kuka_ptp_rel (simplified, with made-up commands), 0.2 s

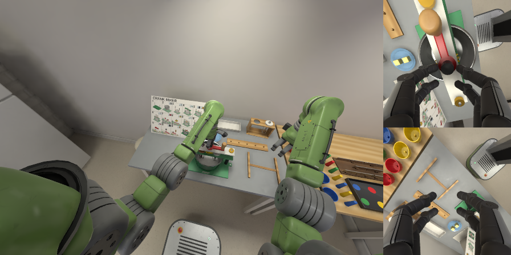R joints 17 1 93 23 111 158 -40, 521 -331 303, 0 0 -100, -70 72 0, 39, tips 18 -28 147, 18 27 147, -18 27 147, -18 -27 147. L joints -21 9 69 29 52 -137 55, 547 16 208, -1 0 -100, -95 30 1, 33, tips 18 24 146, 18 -25 146, -18 -24 147, -18 24 146. Torso joints 827. Base. Camera 111 16 831, 64 14 -75, 22 -98 0

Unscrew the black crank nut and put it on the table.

R: GRIP(40.1)
L: PTP_REL {A1 -0.19, A2 3.17, A3 -4.98, A4 2.53, A5 1.11, A6 -1.62, A7 -22.20}
L: GRIP(33.2)
